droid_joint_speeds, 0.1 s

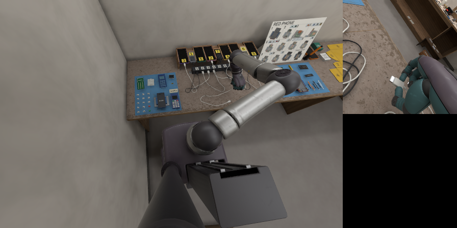R joints 64 77 55 72 98 -95 -28, 428 -391 61, 0 0 -100, -88 -48 0, 4, tips 18 33 106, 18 60 107, 6 45 63, -10 43 56, -22 42 51. Torso joints 734. Base. Camera -2 144 793, 36 -5 -93, -13 -99 0

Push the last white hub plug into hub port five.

[-0.12, -0.09, 0.05, 0.21, -0.39, 0.32, -0.68, 1.00, 0.000, 0.000, 0.000, 0.000, 0.000, 0.000, 0.000, 0.000, 0.000, 0.000, 0.000, 0.000, 0.000, 0.000, 0.000, 0.000, 0.000, 0.000, 0.00]
